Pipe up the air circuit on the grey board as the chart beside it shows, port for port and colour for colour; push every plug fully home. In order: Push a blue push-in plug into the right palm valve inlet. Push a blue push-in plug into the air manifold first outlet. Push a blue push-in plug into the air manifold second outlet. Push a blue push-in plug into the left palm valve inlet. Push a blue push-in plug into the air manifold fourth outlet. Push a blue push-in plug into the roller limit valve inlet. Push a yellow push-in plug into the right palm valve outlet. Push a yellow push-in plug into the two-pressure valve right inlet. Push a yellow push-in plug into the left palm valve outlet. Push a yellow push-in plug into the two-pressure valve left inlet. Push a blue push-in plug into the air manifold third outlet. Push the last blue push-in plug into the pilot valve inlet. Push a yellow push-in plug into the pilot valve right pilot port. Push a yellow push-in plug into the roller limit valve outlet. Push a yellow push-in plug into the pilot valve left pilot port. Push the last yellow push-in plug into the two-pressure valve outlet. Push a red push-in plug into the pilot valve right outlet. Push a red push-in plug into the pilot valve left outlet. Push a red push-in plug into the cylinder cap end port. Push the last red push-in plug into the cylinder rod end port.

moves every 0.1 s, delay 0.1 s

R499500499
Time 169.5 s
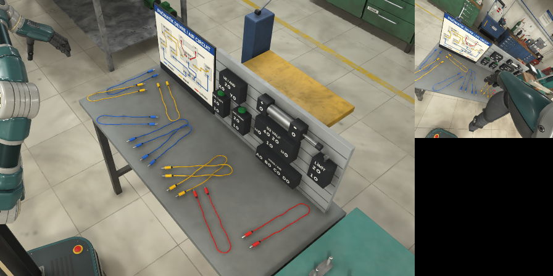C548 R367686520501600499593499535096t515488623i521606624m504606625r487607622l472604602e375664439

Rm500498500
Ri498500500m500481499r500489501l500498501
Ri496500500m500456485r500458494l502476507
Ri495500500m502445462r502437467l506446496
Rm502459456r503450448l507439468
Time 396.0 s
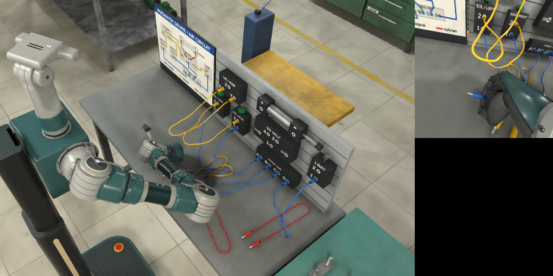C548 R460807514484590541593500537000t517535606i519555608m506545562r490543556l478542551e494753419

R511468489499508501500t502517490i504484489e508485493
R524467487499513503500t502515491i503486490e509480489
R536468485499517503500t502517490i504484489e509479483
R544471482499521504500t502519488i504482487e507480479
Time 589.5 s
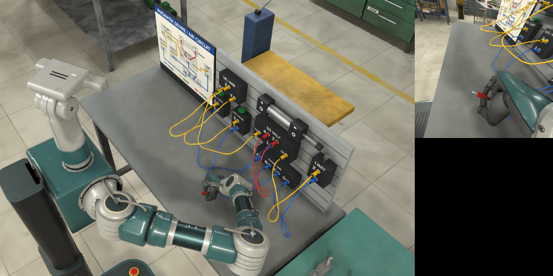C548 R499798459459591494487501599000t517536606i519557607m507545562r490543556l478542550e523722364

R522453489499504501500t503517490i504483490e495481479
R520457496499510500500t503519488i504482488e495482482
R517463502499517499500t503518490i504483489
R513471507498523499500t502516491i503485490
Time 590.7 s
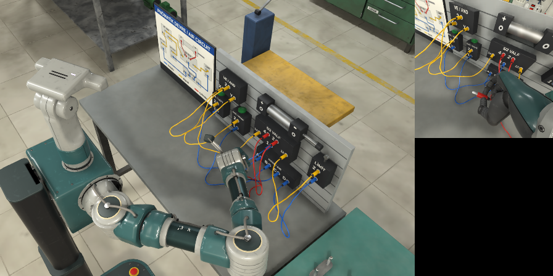C548 R515761466469592525571504570000t517536606i519556608m507545562r490543556l478542550e521702355

R506481520499536499500e507486544
R505481520498536499500
R505482520498536500500
R504482521498536501500
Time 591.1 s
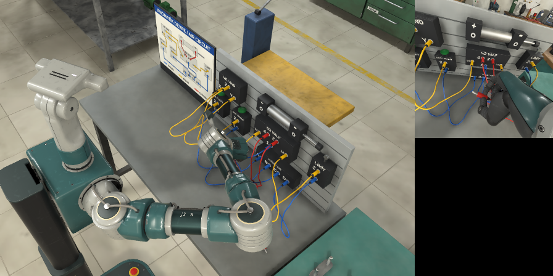C548 R519754475486592535597505526000t517537606i519556608m507545562r490543556l478542550e524697372

R505482520498536501500e495484557
R504482521498536500500e491482556
R504482520499536500500e486482555
R505483521499536501500e484487552
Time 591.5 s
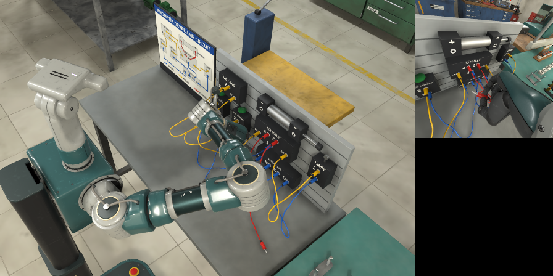C548 R523747483503593537596507474000t517537606i519556608m507545562r490543556l478542550e523690395

R507484521499533501500e484494547
R509488521499529501500e482494543
R512493521500522500500e483497537
R516497521500515500500e486502530
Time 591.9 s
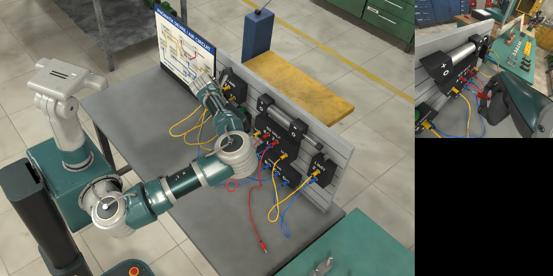C548 R527741492518594530574508433000t517537606i519556608m507545562r490543556l478542550e516686415

R517502518500508500500
R516505515
R511505510500501499500
R507502507t502516491i503484490
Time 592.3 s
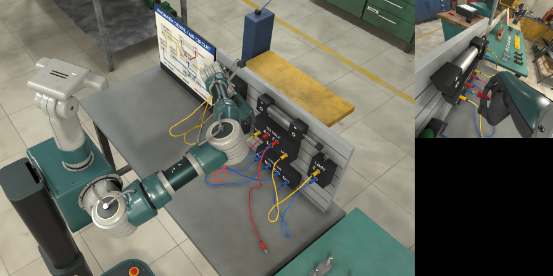C548 R534741500522594527563508423000t517537606i519556608m507545562r490543556l478542550e511687425

R502501503t502512494i502488493m500501499r500501499
Rt502509495i502490494
Rt501510495m500500501
R499499500
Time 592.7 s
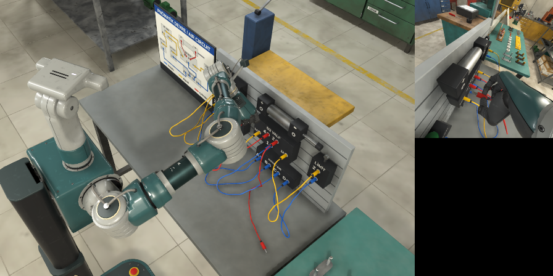C548 R536742501522594527562508422000t517536607i520556609m506546561r490544555l478542550e510689427

Rr500499501
hold
hold
hold
